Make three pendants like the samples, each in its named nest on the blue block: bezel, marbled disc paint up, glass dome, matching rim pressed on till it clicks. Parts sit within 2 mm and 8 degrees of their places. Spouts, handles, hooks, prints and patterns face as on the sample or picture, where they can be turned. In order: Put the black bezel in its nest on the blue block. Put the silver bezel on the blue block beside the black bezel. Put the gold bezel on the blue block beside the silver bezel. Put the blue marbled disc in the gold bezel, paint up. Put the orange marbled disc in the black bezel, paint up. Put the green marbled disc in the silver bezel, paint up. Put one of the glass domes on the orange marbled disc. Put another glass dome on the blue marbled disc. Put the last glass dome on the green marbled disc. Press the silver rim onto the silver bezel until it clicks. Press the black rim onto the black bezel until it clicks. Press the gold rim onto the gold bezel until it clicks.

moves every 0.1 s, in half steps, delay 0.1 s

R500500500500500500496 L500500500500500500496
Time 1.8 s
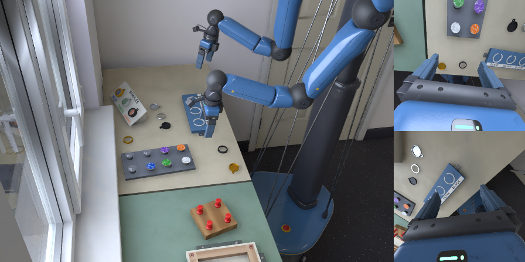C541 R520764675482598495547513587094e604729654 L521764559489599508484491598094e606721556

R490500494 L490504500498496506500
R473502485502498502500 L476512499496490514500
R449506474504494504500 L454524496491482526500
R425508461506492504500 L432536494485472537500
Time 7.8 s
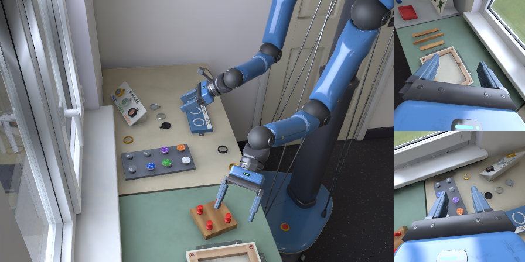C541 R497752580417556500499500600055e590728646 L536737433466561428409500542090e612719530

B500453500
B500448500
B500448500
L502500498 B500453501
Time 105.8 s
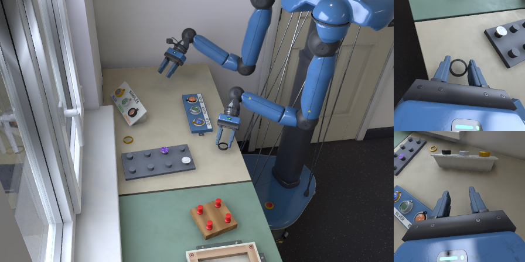C541 R472784679448560439424500564045e575776695 L542802576477564427404499529043e631776593

L487464540537474517500
L482490545541468526500
L478500545541464532500
L478498545539462537500
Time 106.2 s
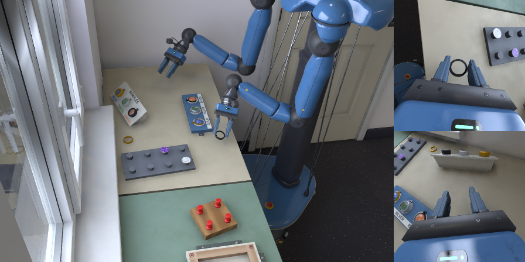C541 R472784679448560439424500564045e575776695 L539796585479579443403478505043e623776596

L478496547532458543500
L476496547530452543500
L476496549535444537500
L478498553539438529500
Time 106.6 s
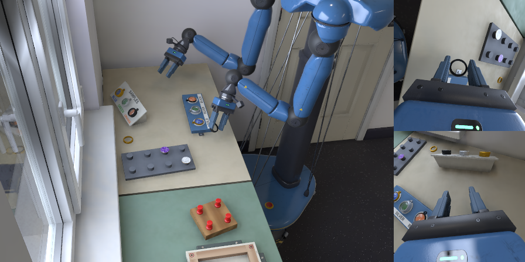C541 R472784679448560439424500564045e575776695 L534795595471585455420453463043e621776597

L478498557545438520500
L478498559551440516500
L476496557551442518500
L476494557549444520500
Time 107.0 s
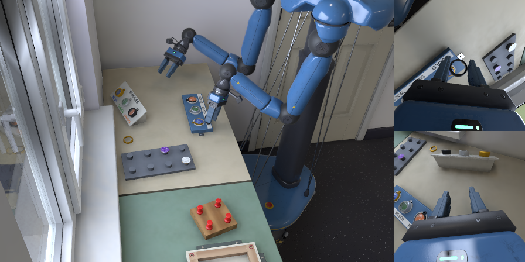C541 R472784679448560439424500564045e575776695 L529795608474593474455465418043e613775600

L476494559548444514500
L476494559544444506500
L478496557542444494500
L482496557545446484500
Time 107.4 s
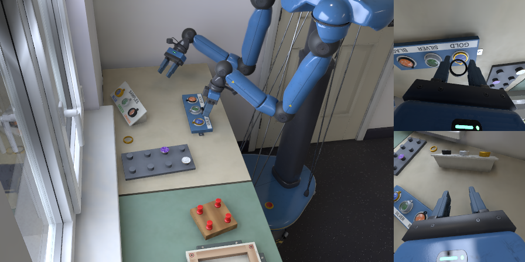C541 R472784679448560439424500564045e575776695 L523794621474596495498495400043e607774601

L482494555547446482500
L480494555549442484500
L478492555549438486500
L480492555545436484500
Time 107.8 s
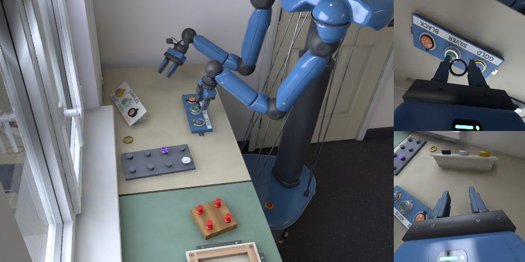C541 R472784679448560439424500564045e575776695 L519793634483596521542527413043e598772603

L480492553539436473500
L482492551533440463500
L484494549530448455500
L486494550532454451500
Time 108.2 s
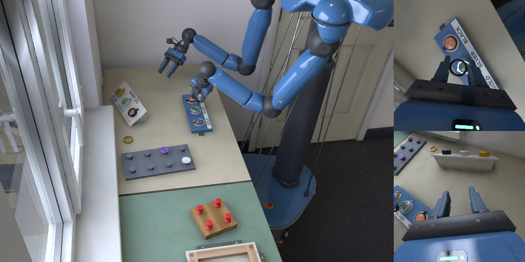C541 R472784679448560439424500564045e575776695 L515791646490591541582531452043e593769603

L486490548538456455500
L486490548542460459500
L484496547545464468500
L482506545545468476500
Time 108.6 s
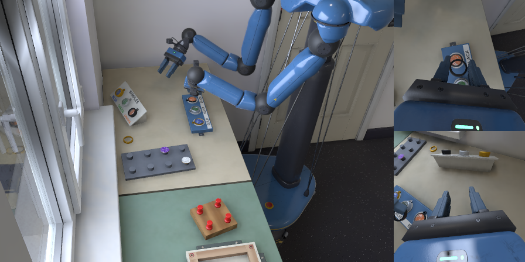C541 R472784679448560439424500564045e575776695 L511790657502576565599508487043e585766603

L487524530531478485500
L496536512512490494500
L500524502
hold
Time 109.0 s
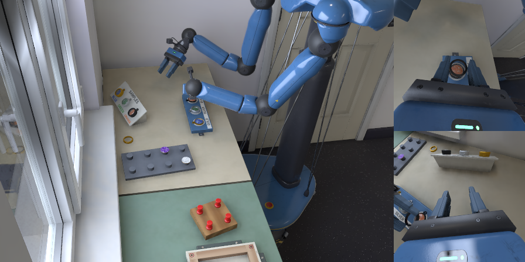C541 R472784679448560439424500564045e575776695 L509795662500563578600499501043e587767602

L500502500500500500500
hold
hold
L502510498
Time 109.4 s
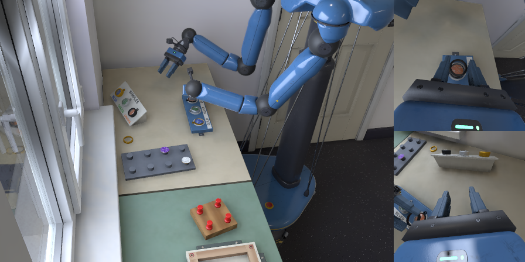C541 R472784679448560439424500564045e575776695 L509795662499562578600500501043e587767602

L502522498
L500526498
L500524498
L500522500
